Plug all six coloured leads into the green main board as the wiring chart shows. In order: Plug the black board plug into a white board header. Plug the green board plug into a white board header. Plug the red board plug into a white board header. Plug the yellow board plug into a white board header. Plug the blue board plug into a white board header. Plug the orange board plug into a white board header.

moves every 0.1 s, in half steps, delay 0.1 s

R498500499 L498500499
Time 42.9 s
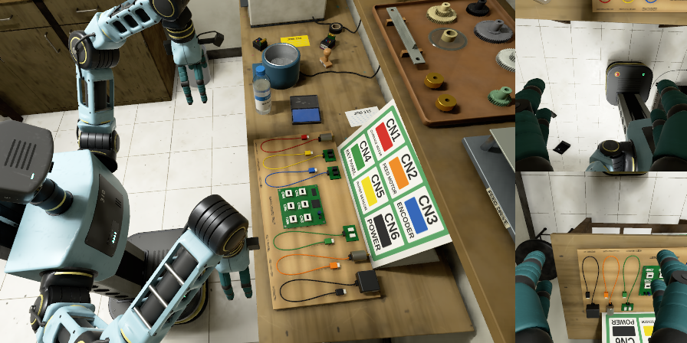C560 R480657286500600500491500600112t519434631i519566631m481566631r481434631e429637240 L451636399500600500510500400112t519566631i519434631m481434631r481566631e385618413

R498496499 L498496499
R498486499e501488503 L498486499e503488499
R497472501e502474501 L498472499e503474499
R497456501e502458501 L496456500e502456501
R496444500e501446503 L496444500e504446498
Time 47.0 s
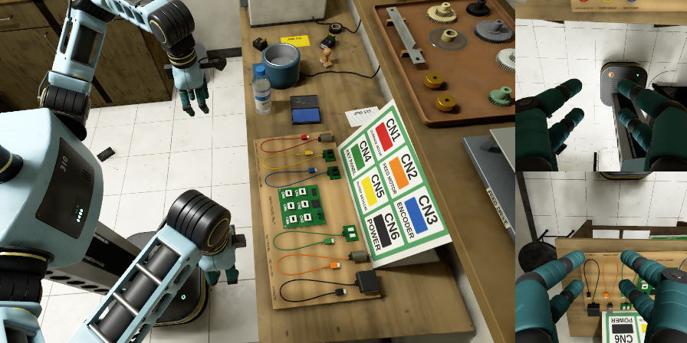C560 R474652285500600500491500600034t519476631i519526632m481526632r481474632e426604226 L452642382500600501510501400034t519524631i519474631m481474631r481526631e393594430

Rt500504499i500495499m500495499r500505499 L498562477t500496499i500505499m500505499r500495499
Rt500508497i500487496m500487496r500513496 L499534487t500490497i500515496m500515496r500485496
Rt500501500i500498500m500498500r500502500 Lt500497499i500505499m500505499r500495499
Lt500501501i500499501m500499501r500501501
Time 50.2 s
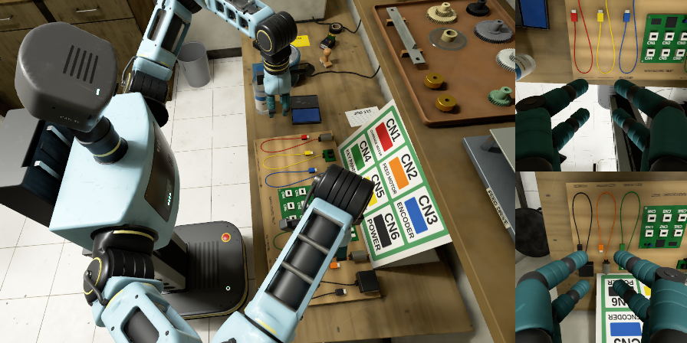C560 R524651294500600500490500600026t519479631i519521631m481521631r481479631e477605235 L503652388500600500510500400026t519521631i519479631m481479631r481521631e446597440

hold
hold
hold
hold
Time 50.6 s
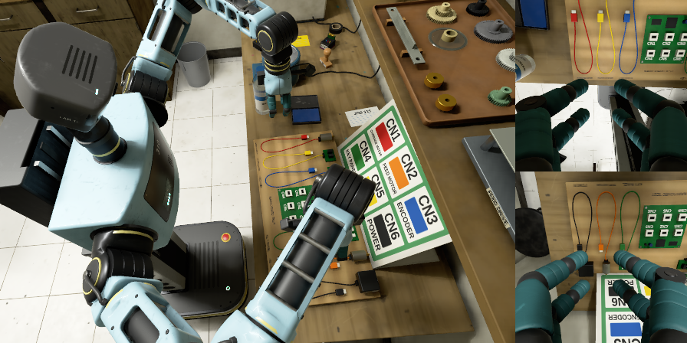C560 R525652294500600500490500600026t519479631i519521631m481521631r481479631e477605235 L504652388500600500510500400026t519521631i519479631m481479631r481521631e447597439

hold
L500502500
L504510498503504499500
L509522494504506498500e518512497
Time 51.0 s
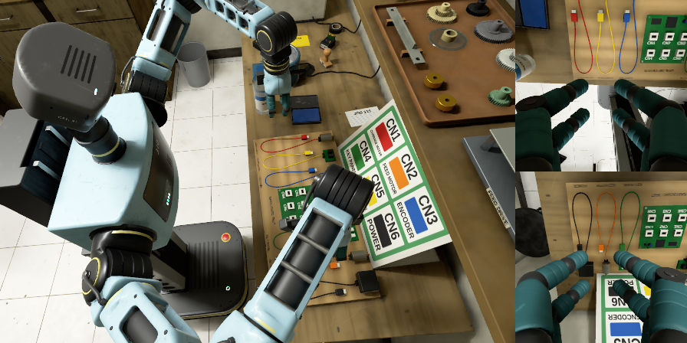C560 R525652294500600500490500600026t519479631i519521631m481521631r481479631e477605235 L503652388500600500510500400026t519521631i519479631m481479631r481521631e447597439

L514534490506512494500e527520498
L518546483508516491500e537532498
L523556479509520489500e543538496
L528568471509524486500e548548495
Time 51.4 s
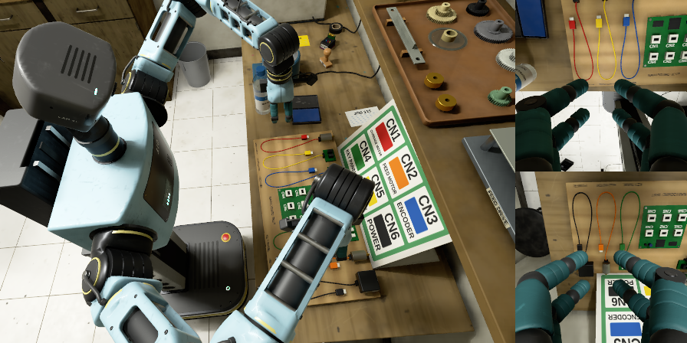C560 R525652294500600500490500600026t519479631i519521631m481521631r481479631e477605235 L506658386503600504503504400026t519521631i519479631m481479631r481521631e450600439

L532576461506528483500e554560494
L532584449504534479500e555572495
L532588438501536477500e556586493
L528590426496538473500e554602494
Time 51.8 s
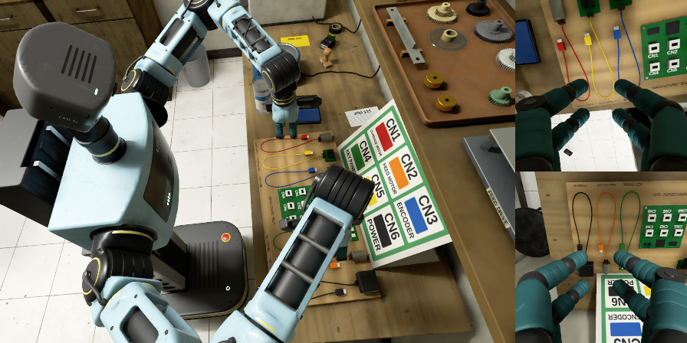C560 R525652294500600500490500600026t519479631i519521631m481521631r481479631e477605235 L511668381511599507490508401026t519521631i519479631m481479631r481521631e458608438

L525588412489538469500e548614492
L522584402482538465500e538626493
Re501498503 L518574393476536463500e528636489
L513562390469532459500e514644485
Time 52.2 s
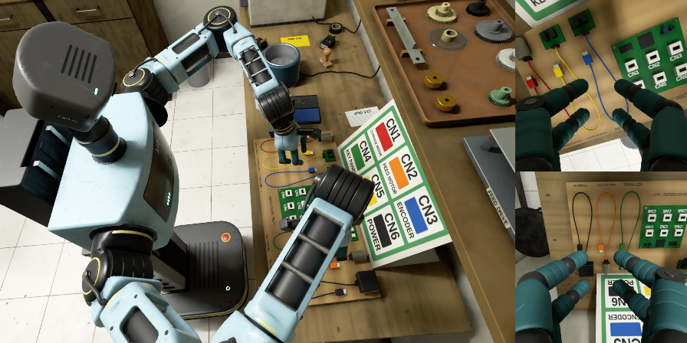C560 R525652294500600500490500600026t519479631i519521631m481521631r481479631e477604235 L516682368526597500471507405026t519521631i519479631m481479631r481521631e467624436

L509548389464526456500e498650489
L506532397460518455500e481656485
L507516410458510454500e463660484
L509502430456502453500e445656482
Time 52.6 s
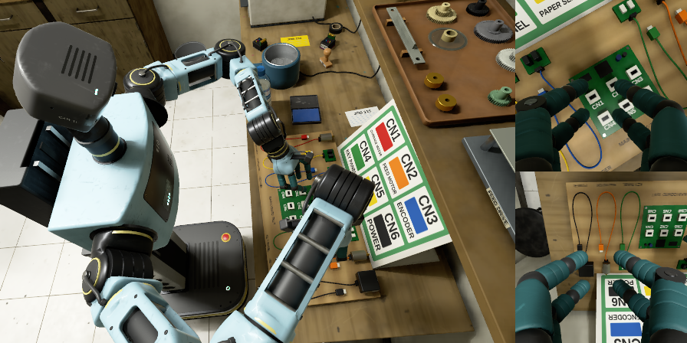C560 R525652294500600500490500600026t519479631i519521631m481521631r481479631e477604235 L519691348546585475456498410026t519521631i519479631m481479631r481521631e468647434

L512492455459492453500e426648482
L515486484461482454500e412638482
L517482511467474455500e399626481
L516484538472468458500e388612479
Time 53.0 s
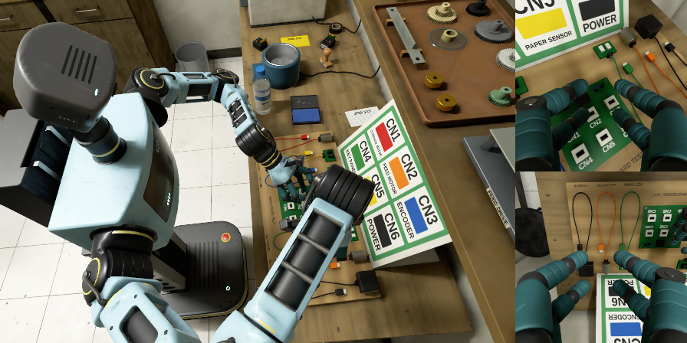C560 R525652294500600500490500600026t519479631i519521631m481521631r481479631e477604235 L522690341563567462457489410026t519521631i519479631m481479631r481521631e459671431

L512488562480462461500e379598478
L509494584488458464500e375584477
L502500598495456466500e375568477
L493506607502456471500e379554478
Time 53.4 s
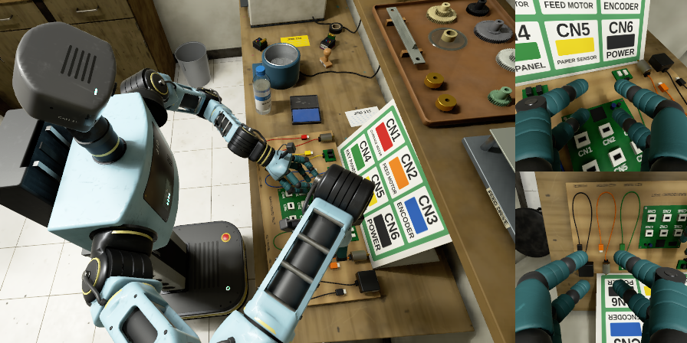C560 R525652294500600500490500600026t519479631i519521631m481521631r481479631e477604235 L525687350584545469473485405026t519521631i519479631m481479631r481521631e441687428

L487510610507456474500e384540478
L482510607511460479500e392528479
L477510599513464483500e404518479
L476510589516468486500e417512481
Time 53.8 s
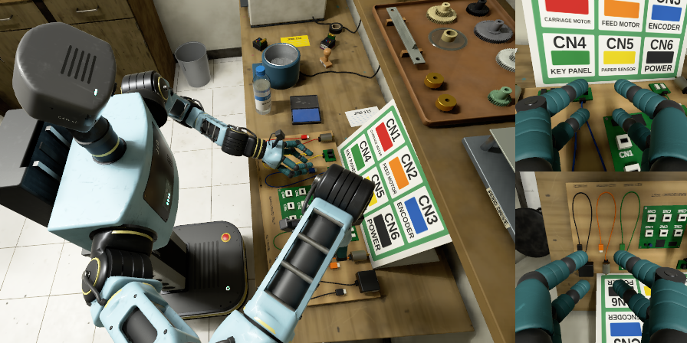C560 R525652294500600500490500600026t519479631i519521631m481521631r481479631e477604235 L523689368594534490493490401026t519521631i519479631m481479631r481521631e423694425

L475510577516472489500e430508484
L478508562514478492500e445504486
L481504545510484495500e460502489
L486502529
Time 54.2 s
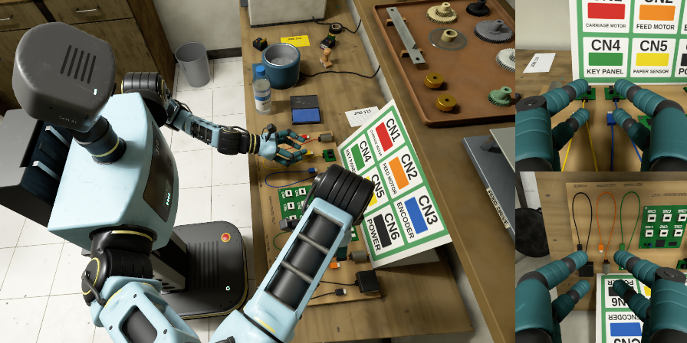C560 R525652294500600500490500600026t519479631i519521631m481521631r481479631e477604235 L520690380596529506507498400026t519521631i519479631m481479631r481521631e411695423

L493500515504494498500
hold
hold
hold
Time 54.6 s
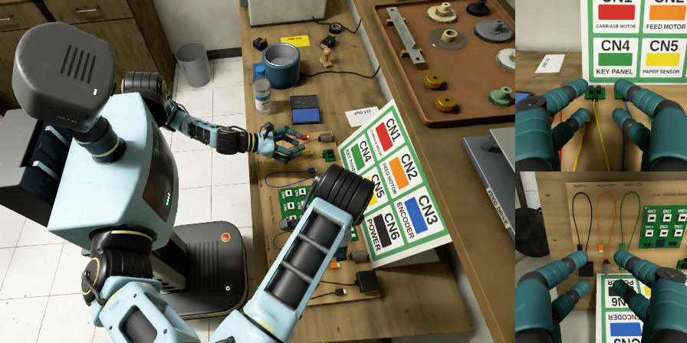C560 R525652294500600500490500600026t519479631i519521631m481521631r481479631e477604235 L519690383596528509510500400026t519521631i519479631m481479631r481521631e407695422

hold
R498502503
R500510512506500502500
R499524528515500502500
R499542549526500504500
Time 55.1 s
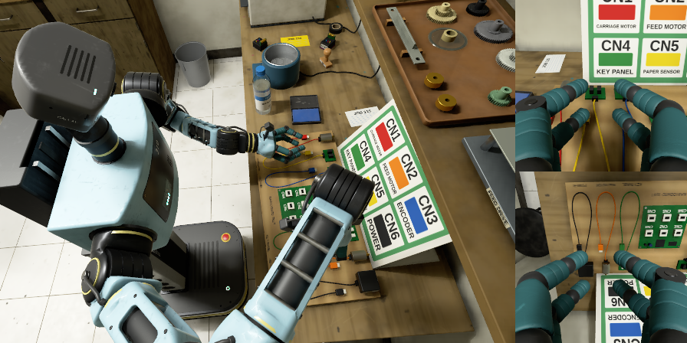C560 R525652295500600500490500600026t519479631i519521631m481521631r481479631e477604235 L519690383596528510510500401026t519521631i519479631m481479631r481521631e408695422

R496560573538500507500
R493574597550502511500e527562496
R489584618564508515500
R485586635576516518500
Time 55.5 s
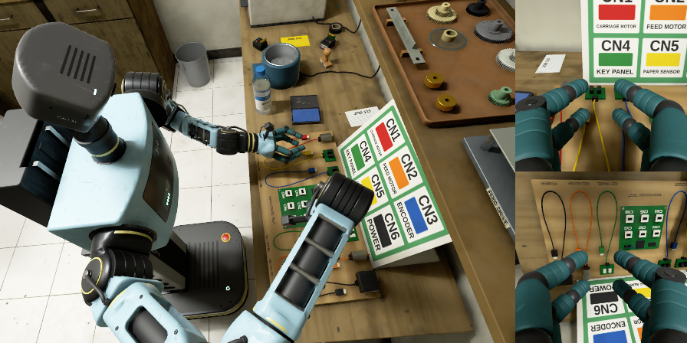C560 R525660305496598518491482598026t519479631i519521631m481521631r481479631e480610235 L519690383596528510510500401026t519521631i519479631m481479631r481521631e408695422

R483580643586526521500
R484570644593538526500e512612484
R491558634597550531500e504626483 Le500500500
R504550616598566536500e491636480
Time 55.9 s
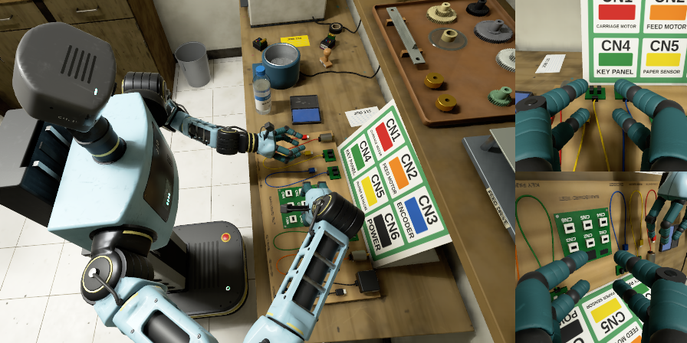C560 R523674328490581557505443582026t519479631i519521631m481521631r481479631e484624234 L519690383596528510510500401026t519521631i519479631m481479631r481521631e408695422

R521546589597580541500e476640478
R536546556593592545500e463638479
R543546522586600547500e449636479
R541540495579602550500
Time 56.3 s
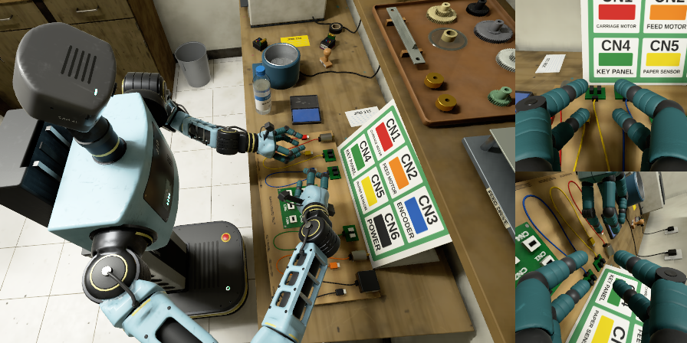C560 R524680345502547588539418542026t519479631i519521631m481521631r481479631e482645232 L519690383596528510510500401026t519521631i519479631m481479631r481521631e408695422

R532526475574602552500
R519506462571596552500
R510490447568592550500e417610500
R502482430564588548500e410604504
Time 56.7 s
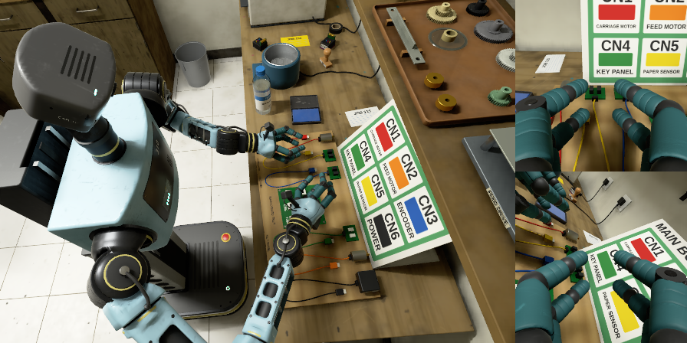C560 R532684345549511587568432471026t519479631i519521631m481521631r481479631e473664229 L519690383596528510510500401026t519521631i519479631m481479631r481521631e408695422

R499486409558584546500e404594505
R496498391552582545500e402580504
R491510380543578544500e404566505
R486522377537574542500e409554506
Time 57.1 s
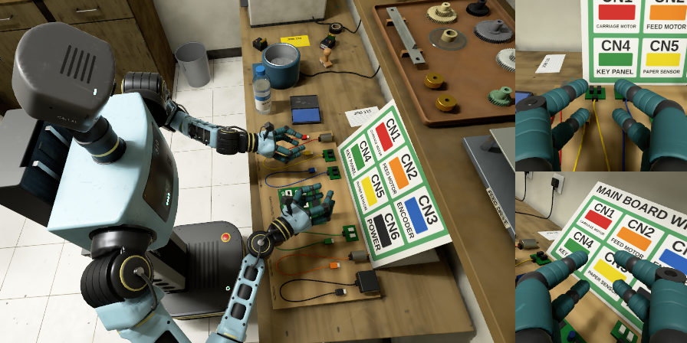C560 R533682332581505559557467425026t519479631i519521631m481521631r481479631e459678229 L519690383596528510510500401026t519521631i519479631m481479631r481521631e408695422

R479530380529568540500e416544506
R475532390522560536500e423534506
R473530405517550530500e435526506
R474526422511540524500e447518504
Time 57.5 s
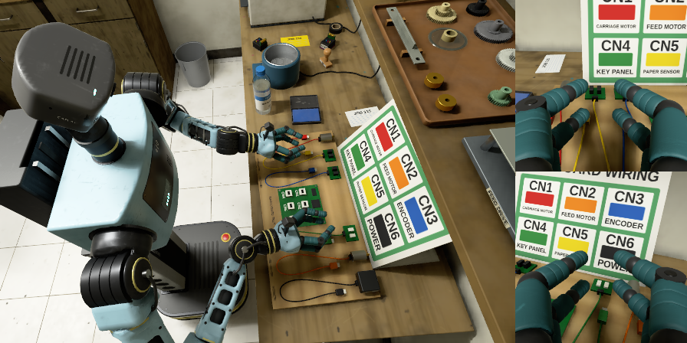C560 R531685315594515531533490406026t519479631i519521631m481521631r481479631e445685229 L519690383596528510510500401026t519521631i519479631m481479631r481521631e408695422

R477520443506530516500
R485512464504520509500
hold
R495502492501506503500
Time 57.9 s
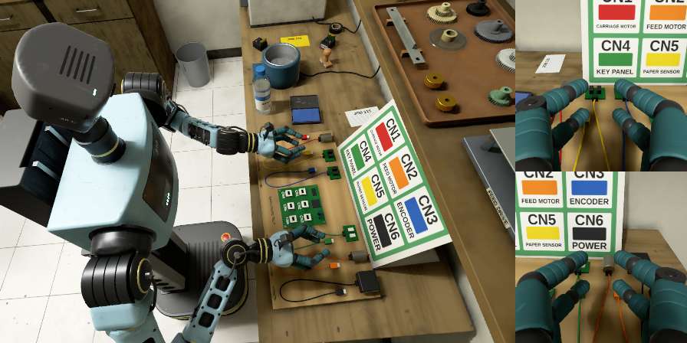C560 R528690301596527512513499401026t519479631i519521631m481521631r481479631e438687229 L519690383596528510510500401026t519521631i519479631m481479631r481521631e408695422

hold
hold
R497498501
R498498499
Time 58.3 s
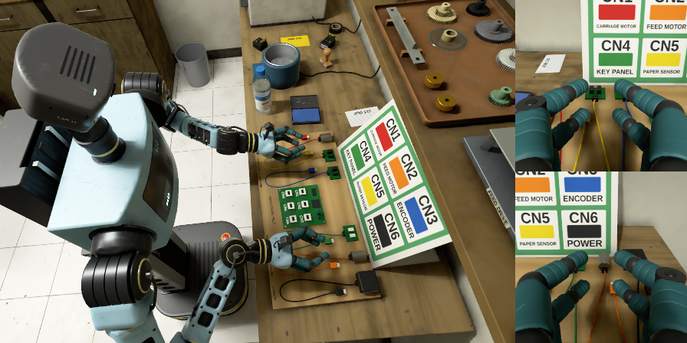C560 R527691300596528510510500401026t519479631i519521631m481521631r481479631e438687229 L519690383596528510510500401026t519521631i519479631m481479631r481521631e408695422

R504504486e487496494
R510510466501500498500e471492486
R518522442e452486479
R523532422500500496500e440484476
R526540410e434486481
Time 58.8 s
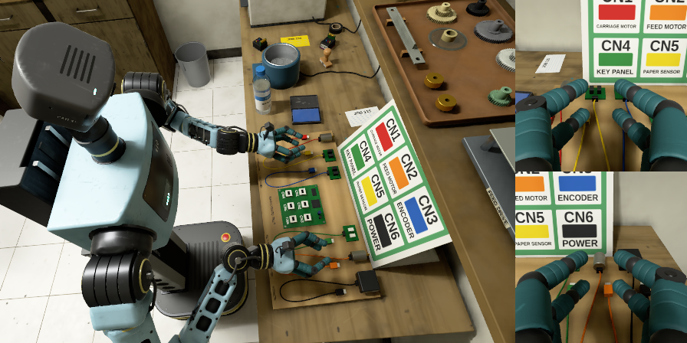C560 R529692296596527510510500401026t519479631i519521631m481521631r481479631e434686228 L519690383596528510510500401026t519521631i519479631m481479631r481521631e408695422

R528544407499500494500e432492492
R523540420e439502506
R516532437500502496500e450508516
R509520460e466510516
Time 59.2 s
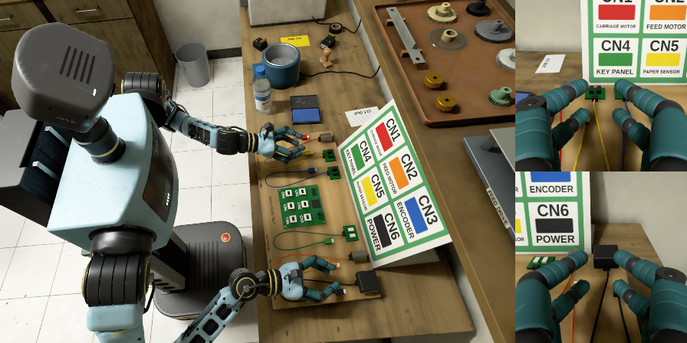C560 R533698284596526511511500401026t519479631i519521631m481521631r481479631e424684225 L519690383596528510510500401026t519521631i519479631m481479631r481521631e408695422

R504510479e481508512
hold
hold
hold
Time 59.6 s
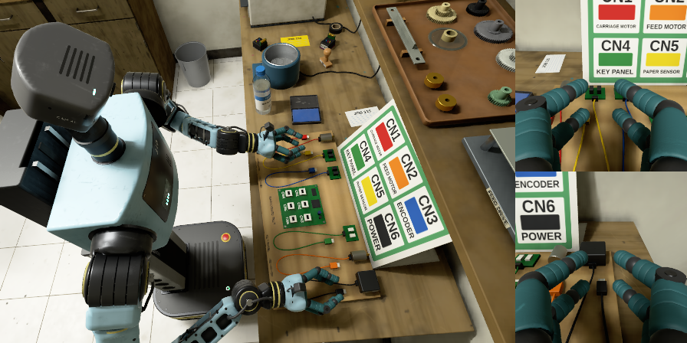C560 R535701278597524510510501401026t519479631i519521631m481521631r481479631e420685227 L519690383596528510510500401026t519521631i519479631m481479631r481521631e408695422

R509512501e501514517
R521528501500498500500e501528532
R528540504e500536545
R527544503t500505500i500495500m500495500r500505500e499536547
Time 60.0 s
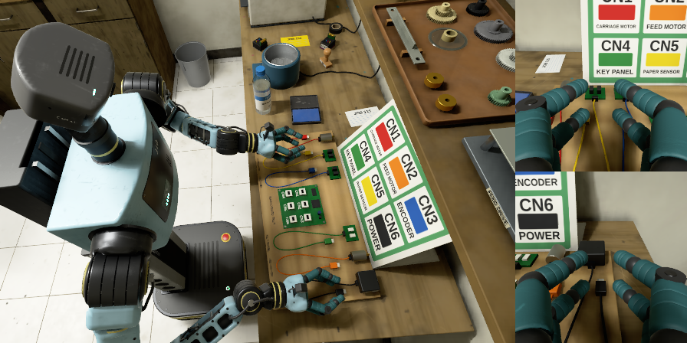C560 R536703277597524510510500401026t519479631i519521631m481521631r481479631e420687229 L519690383596528510510500401026t519521631i519479631m481479631r481521631e408695422

R519536503e500526538
R509528501i500495500m500495500r500505500e498516525
Rt500504500i500495500m500495500r500505500e499508513
Rt500503499i500495498m500495498r500505498
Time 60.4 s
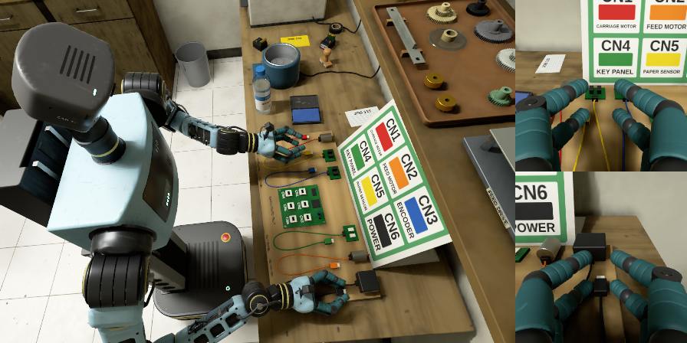C560 R540709278596524511511500401017t519483631i519517631m481517631r481483631e420692236 L519690383596528510510500401026t519521631i519479631m481479631r481521631e408695422

Rt500503500i500498500m500497500r500503500
Rt500502499i500496498m500496498r500505498
R498494499t500504499i500492498m500491497r500509497
R498490499t500506498i500489496m500487495r500513495
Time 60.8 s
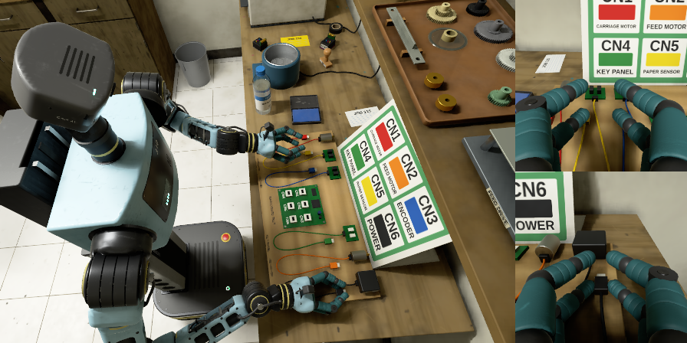C560 R540710278596524511511501401009t519487630i519512630m481514631r481485631e420692236 L519690383596528510510500401026t519521631i519479631m481479631r481521631e408695422

R499480502t500505498
R499476502498498499500
R499478502t500496502i500508503m500500501r500501500
hold
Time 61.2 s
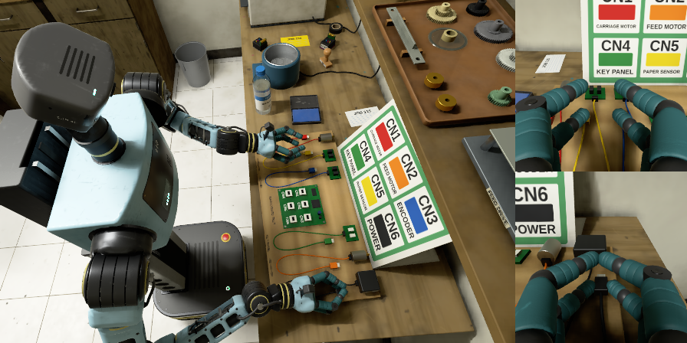C560 R540707278596524511511500401000t519491629i519505628m481514631r481486631e420692235 L519690383596528510510500401026t519521631i519479631m481479631r481521631e408695422

R497494501500500500500t500496502
Rm500498500r500502500
Ri500502501m500497499
Rm500496499
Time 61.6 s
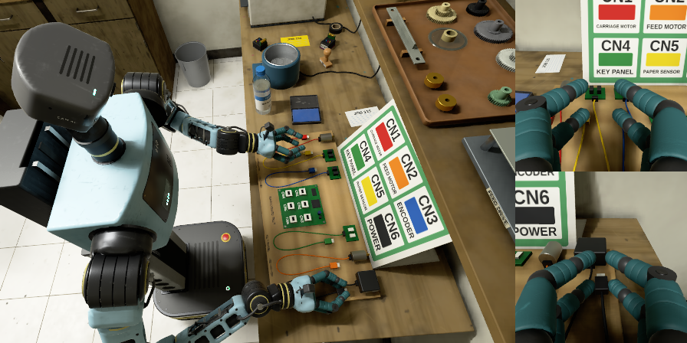C560 R540706278596524511512500401009t519487631i519512631m481515632r481485631e421691234 L519690383596528510510500401026t519521631i519479631m481479631r481521631e408695422

R499490502500500504500r500503500
R499474502498500511500
R497458508499502521500m500496498r500504499
R493446515496502533500
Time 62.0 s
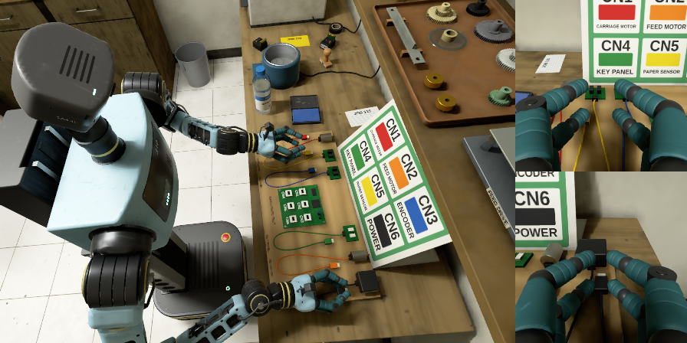C560 R540704278596527511511500401010t519487631i519513631m481515632r481485632e422690233 L519690383596528510510500401026t519521631i519479631m481479631r481521631e408695422

R488442526495502542500m500496498
R482444536493500548500r500504498e596470476
R478450545494500551500m500495499r500505498e602486501
R474454552494500551500e607498525
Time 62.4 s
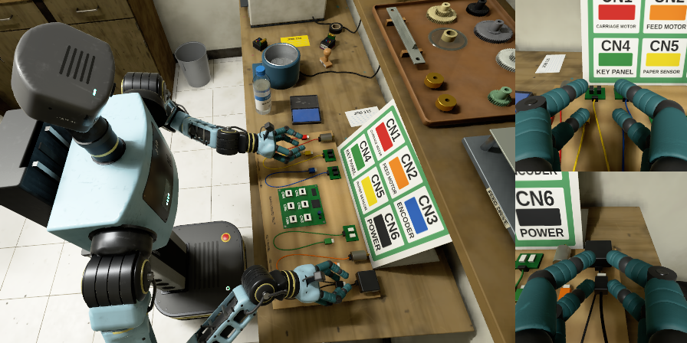C560 R539697281589544509510500400010t519487631i519513631m481514631r481485632e434685227 L519690383596528510510500401026t519521631i519479631m481479631r481521631e408695422

R470458559494500551500r500505498e609508548
R468462565494498551500m500495498
R468466570494498551500
R467470574494500551500m500494498r500505498
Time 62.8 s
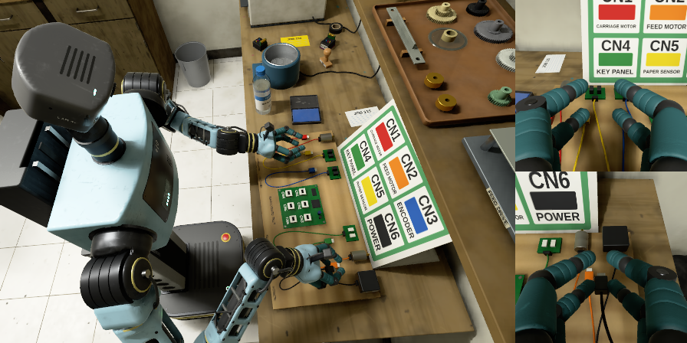C560 R534691291572570506509499400010t519487631i519513631m481514632r481486631e450686232 L519690383596528510510500401026t519521631i519479631m481479631r481521631e408695422

R467476578494500551500r500506498
R466482580494500551500m500494498e601480595
R466488583494500551500e606442558
R466494580492500550500e607410530
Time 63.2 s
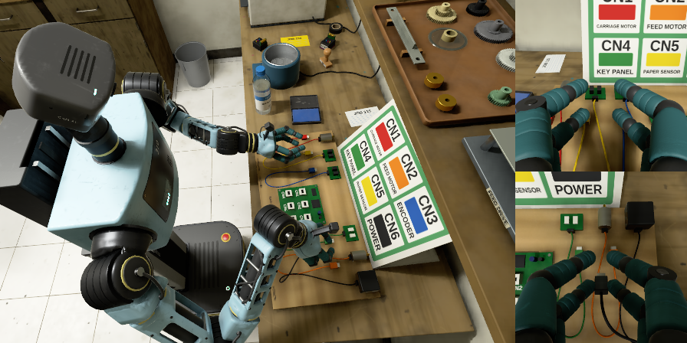C560 R529688303550587504510499400010t519487631i519513631m481514631r481486631e467686247 L519690383596528510510500401026t519521631i519479631m481479631r481521631e408695422

R468502577492500550500e599400520
R469508571494502551500r500507497e581410530
R473514566496502552500m500493497e563428542
R475520565497502550500e548446552
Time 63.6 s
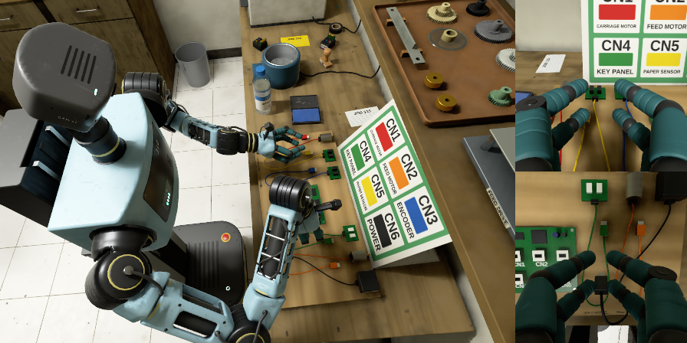C560 R523689315525597499510496401010t519487631i519513631m481514631r481486631e482672252 L519690383596528510510500401026t519521631i519479631m481479631r481521631e408695422

R479528560497502550500e536462559
R482534558495502549500e527474562
R488542549495502549500e521480563
R492548542495502549500m500493498r500507498e517480558
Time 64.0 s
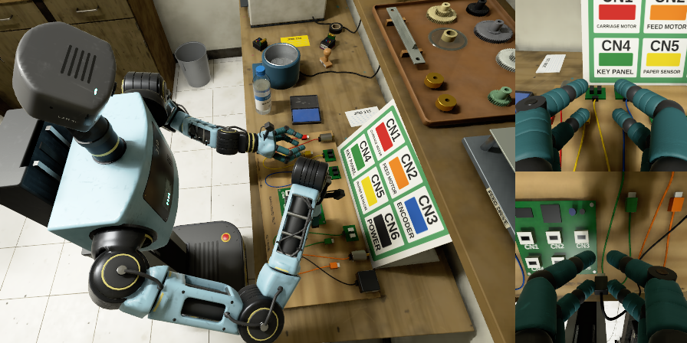C560 R519694325497600495510496401010t519487631i519513631m481514631r481486631e489665261 L519690383596528510510500401026t519521631i519479631m481479631r481521631e408695422

R497552531496502540500m500492498e515480547
R500552522499502528500r500508498e511482531
R502542511e508486517
R502526504m500492497
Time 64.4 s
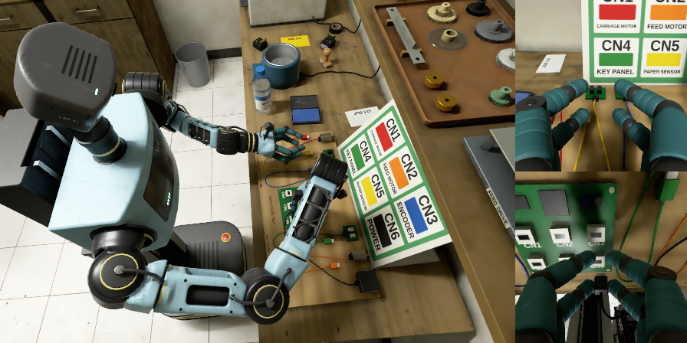C560 R519702330476597493510495401010t519487631i519513631m481514631r481486631e492662269 L519690383596528510510500401026t519521631i519479631m481479631r481521631e408696422

hold
hold
Rr500509497
R498500499500500500500
hold
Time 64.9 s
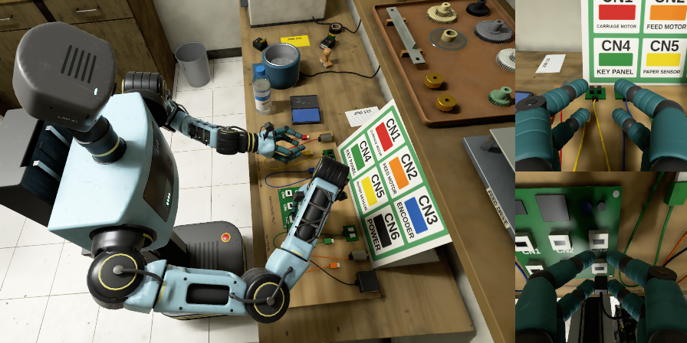C560 R519704330475596493510496401010t519487631i519513631m481514631r481486632e492661270 L519690383596528510510500401026t519521631i519479631m481479631r481521631e407695422

Rr500509496
Rm500491496
R497506501504500500500
R497510501509500501500e500500488
R497514501e501496487
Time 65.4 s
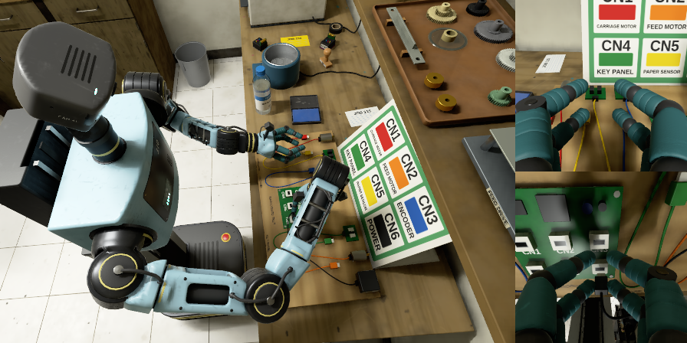C560 R519705330474596494510497401010t519487631i519513631m481514631r481486631e492661270 L519690383596528510510500401026t519521631i519479631m481479631r481521631e407695422

R498512499r500509496e502492489
R498510499503502499500r500510496e501494491
R498508499502502494500
R498506499501500487500
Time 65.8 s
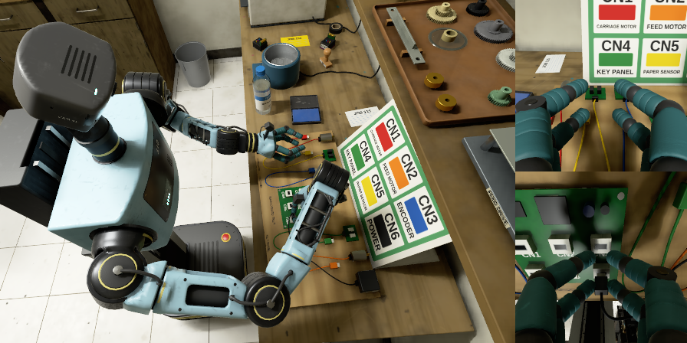C560 R519707331474597497510500400010t519487631i519513631m481514631r481486631e492660268 L519690383596528510510500401026t519521631i519479631m481479631r481521631e408695422

R498506499502500478500r500510497
R496506500504500472500m500490497
R494506498505500470500
R494508498504500472500
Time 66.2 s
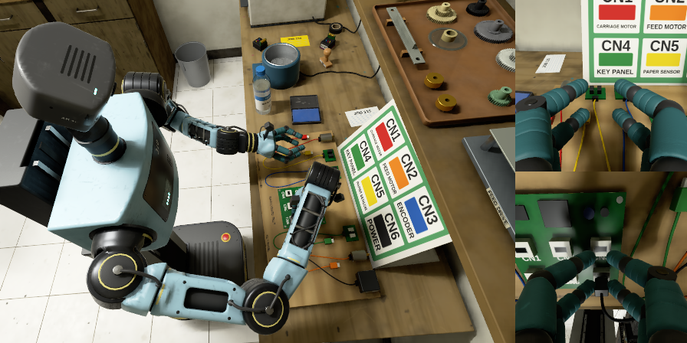C560 R519708331486599499510500400010t519487631i519513631m481514631r481487631e492661265 L519690383596528510510500401026t519521631i519479631m481479631r481521631e407695422

R495508497502500475500
R497510498502500482500
R497512498500500488500
R498508499
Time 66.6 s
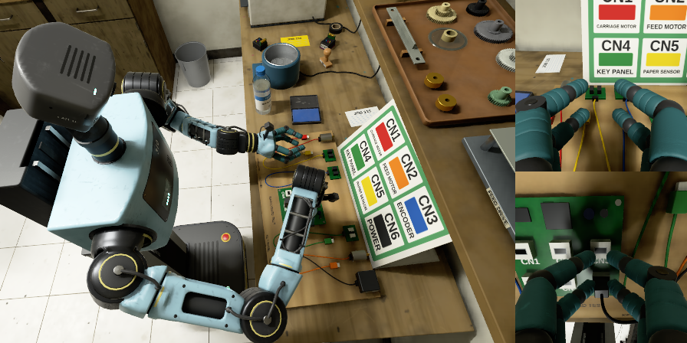C560 R519709330498600500510500400010t519487631i519513631m481514631r481486631e490662261 L519690383596528510510500401026t519521631i519479631m481479631r481521631e408695422

R498508499
Rm500489496
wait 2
R498502499
R498496499
R498494499
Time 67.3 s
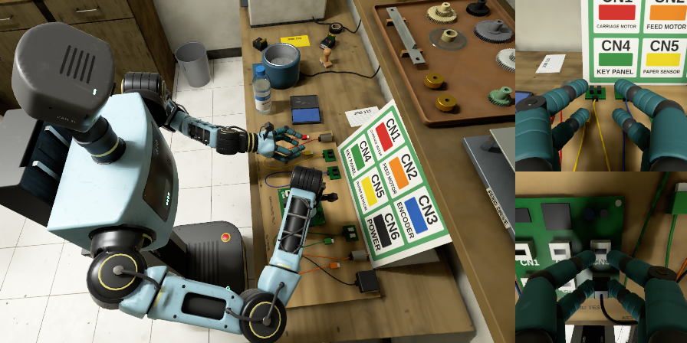C560 R519709330500600500510500400010t519487631i519513631m481513631r481486631e490662260 L519690383596528510510500401026t519521631i519479631m481479631r481521631e408695422

R498492499t500494500i500506500m500496497r500504497
Rt500493500i500507500m500498497r500502497
Rm500499497r500501497
Rm500500498r500500498
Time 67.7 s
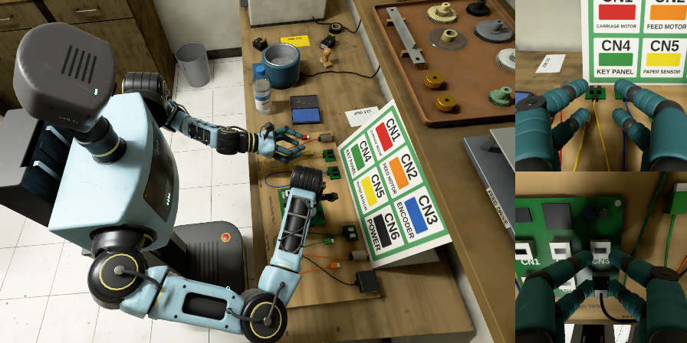C560 R519708330500600500510500400018t519483631i519517631m481514631r481485631e490662260 L519690383596528510510500401026t519521631i519479631m481479631r481521631e408695422

Rm500501499r500500499
Rt500499500m500502500r500499500
Rm500502500r500498500
Rm500504502r500497501
R498498499m500504502r500496501
hold
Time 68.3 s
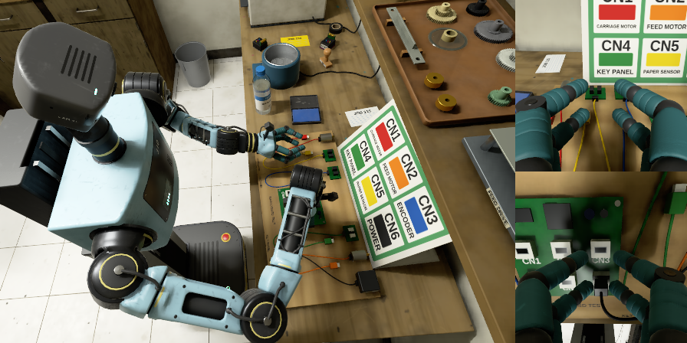C560 R519708330500600500510500400025t519479631i519520631m481517629r481483629e490662260 L519690383596528510510500401026t519521631i519479631m481479631r481521631e408695422

hold
R500478500501500498500i500501500m500502500r500498501
R504456498500500496500
R506432494502500482500
